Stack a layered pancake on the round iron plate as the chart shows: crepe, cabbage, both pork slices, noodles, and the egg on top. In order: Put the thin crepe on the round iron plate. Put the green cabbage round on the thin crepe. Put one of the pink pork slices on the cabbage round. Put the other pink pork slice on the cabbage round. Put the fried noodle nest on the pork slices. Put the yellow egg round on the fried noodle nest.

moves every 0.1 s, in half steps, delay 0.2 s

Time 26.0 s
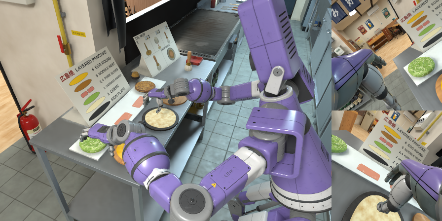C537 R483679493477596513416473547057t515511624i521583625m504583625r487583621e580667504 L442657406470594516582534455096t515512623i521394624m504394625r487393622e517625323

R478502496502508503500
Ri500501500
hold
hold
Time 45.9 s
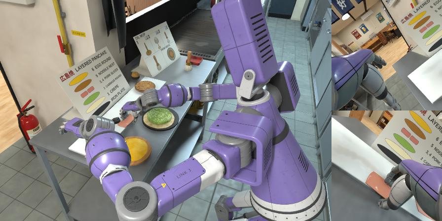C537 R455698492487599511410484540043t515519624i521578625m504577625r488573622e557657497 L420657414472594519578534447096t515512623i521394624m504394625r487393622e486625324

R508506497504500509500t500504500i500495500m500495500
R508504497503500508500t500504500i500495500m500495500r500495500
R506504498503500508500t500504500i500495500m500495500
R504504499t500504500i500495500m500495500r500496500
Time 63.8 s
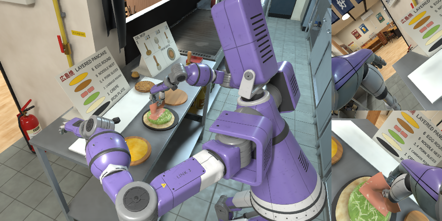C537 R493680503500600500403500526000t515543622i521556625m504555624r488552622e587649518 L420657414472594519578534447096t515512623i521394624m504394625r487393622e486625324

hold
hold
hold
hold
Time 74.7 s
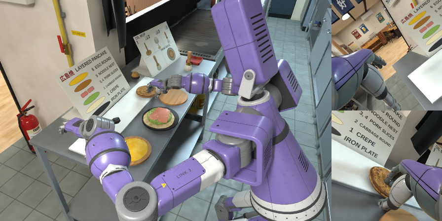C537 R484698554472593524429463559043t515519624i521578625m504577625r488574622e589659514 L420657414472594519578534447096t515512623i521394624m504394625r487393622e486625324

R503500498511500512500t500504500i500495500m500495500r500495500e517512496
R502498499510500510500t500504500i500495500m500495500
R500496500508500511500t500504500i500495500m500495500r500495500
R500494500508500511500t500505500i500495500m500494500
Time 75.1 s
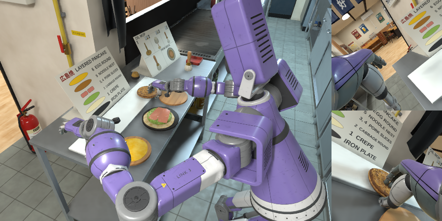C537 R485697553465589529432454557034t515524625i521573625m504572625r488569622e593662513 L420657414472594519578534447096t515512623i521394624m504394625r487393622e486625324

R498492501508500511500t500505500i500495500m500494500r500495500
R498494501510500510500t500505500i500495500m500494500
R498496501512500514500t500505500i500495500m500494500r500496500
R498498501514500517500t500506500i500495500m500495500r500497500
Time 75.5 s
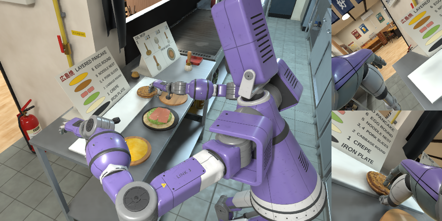C537 R485696554457583535436445553022t515529625i521566625m504565626r488563622e595665511 L420657414472594519578534447096t515512623i521394624m504394625r487393622e486625324

R500498500516500518500t500506500i500495500m500495500r500497500
R500500500514500517500t500503499i500499500m500498499r500496500
R500500500511502512500t500509498i500495499m500496499r500494500
R500500500506502508500t501513496i500492498m500495498
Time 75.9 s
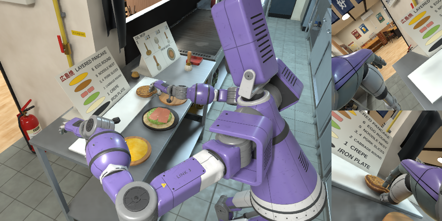C537 R484695554448574543443433547012t516533625i521561626m504559626r488559622e597672506 L420657414472594519578534447096t515512623i521394624m504394625r487393622e486625324

Rt501514495m500495498
Rt500510496r500498500
Rt500505498i500497499m500497499
Rt500503499
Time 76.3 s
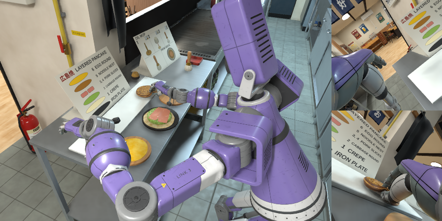C537 R484695554445570546447428545004t516539624i521558625m504557625r488554622e597675503 L420657414472594519578534447096t515512623i521394624m504394625r487393622e486625324

R500494500t501508498i500495498m501496499
R500482500t501511496i499493497m501495498
R498466501499500498500t501512496
R498456501498500497500
R498438501494500492500e506450543
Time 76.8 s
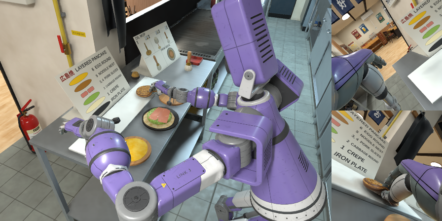C537 R484693554445570546447428545002t516540623i521557625m504557626r488552622e597674504 L420657414472594519578534447096t515512623i521394624m504394625r487393622e486625324

R498416501490500490500e503432552
R500400500489500488500
R500394497488498486500
R500408486490492485500
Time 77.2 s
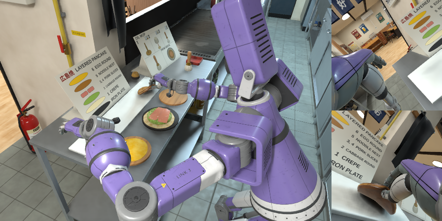C537 R484680554449574544444432548001t516541623i521557625m504557626r488552622e597665512 L420657414472594519578534447096t515512623i521394624m504394625r487393622e486625324

R500424468492484489500
R501448453495476493500
R502466440499466498500
R501484433500462500500
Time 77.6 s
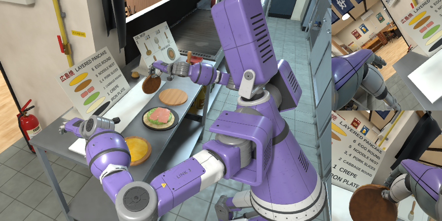C537 R484662551454581536435442549001t516541623i521557625m504557626r488552622e596652519 L420657414472594519578534447096t515512623i521394624m504394625r487393622e486625324

R502490427498462501500e528474512
R501492426498460501500e524474510
R502494427498460501500e520476508
R501498426498460501500
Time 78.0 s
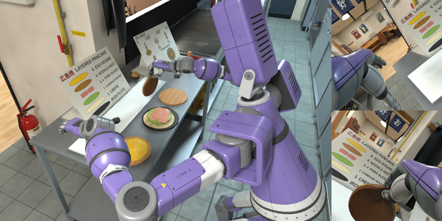C537 R484657534446582521423443529001t516541623i521557625m504557626r488552622e603645522 L420657414472594519578534447096t515512623i521394624m504394625r487393622e486625324

R500500427499462498500
R500502427500460500500
R501504426498460501500
R501506426498462501500
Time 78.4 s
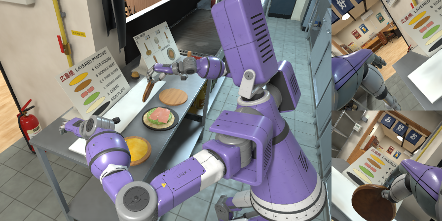C537 R484656520443582507418443509001t516541623i521557625m504557626r488552622e605642523 L420657414472594519578534447096t515512623i521394624m504394625r487393622e486625324

R499506430500462500500
R498504442500468500500
R498502460499478498500
R500502476497488500500
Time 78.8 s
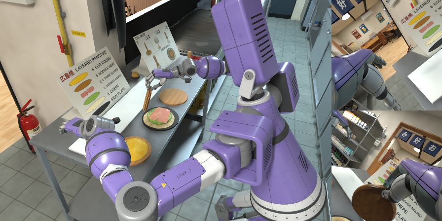C537 R484657504443582491419443486001t516541623i521557625m504557626r488552622e604638524 L420657414472594519578534447096t515512623i521394624m504394625r487393622e486625324

R500500490
R500500497500498500500
hold
hold
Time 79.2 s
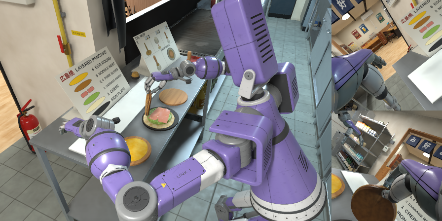C537 R484658498445582484421443478001t516541623i521557625m504557626r488552622e602638524 L420657414472594519578534447096t515512623i521394624m504394625r487393622e486625324

hold
hold
hold
hold
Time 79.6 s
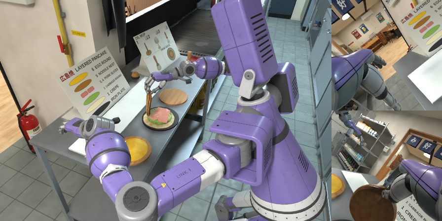C537 R484658498445582484421443477001t516541623i521557625m504557626r488552622e602638524 L420657414472594519578534447096t515512623i521394624m504394625r487393622e486625324

hold
hold
hold
hold
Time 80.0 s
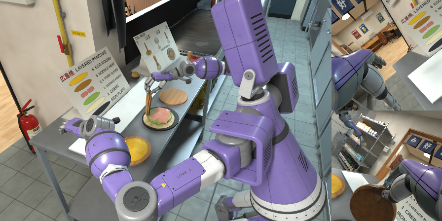C537 R484658498445582484421443477001t516541623i521557625m504557626r488552622e602638524 L420657414472594519578534447096t515512623i521394624m504394625r487393622e486625324

hold
R510512503
R522524507
R533534509
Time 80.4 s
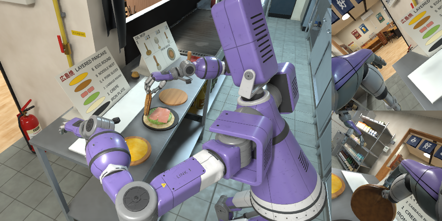C537 R484658498445582484421443477001t516541623i521557625m504557626r488552622e602638524 L420657414472594519578534447096t515512623i521394624m504394625r487393622e486625324

R540534511
R546534514
R549530514
R551532513
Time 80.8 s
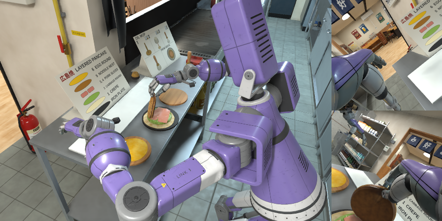C537 R490664500445582484421443477001t516541623i521557625m504557626r488552622e608639524 L420657414472594519578534447096t515512623i521394624m504394625r487393622e486625324

R548536513
R544542513
R537542511
R529542509
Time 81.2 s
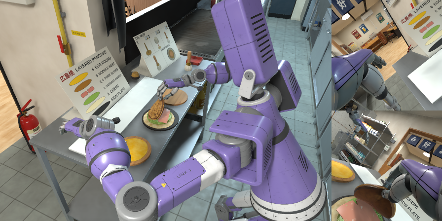C537 R501671503445582484421443477001t516541623i521557625m504557626r488552622e619640522 L420657414472594519578534447096t515512623i521394624m504394625r487393622e486625324

R522542507
R518540504
R518540504
R516538506
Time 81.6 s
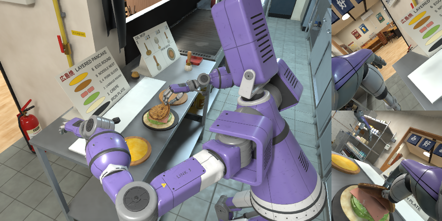C537 R507680505445582484421443477001t516541623i521557625m504557626r488552622e625643520 L420657414472594519578534447096t515512623i521394624m504394625r487393622e486625324

R512532504t501509497i500494498
R507518503t501507498i500495499
R504506502t500506498m500496499
Rt500503499i500497499m500498499r500502500
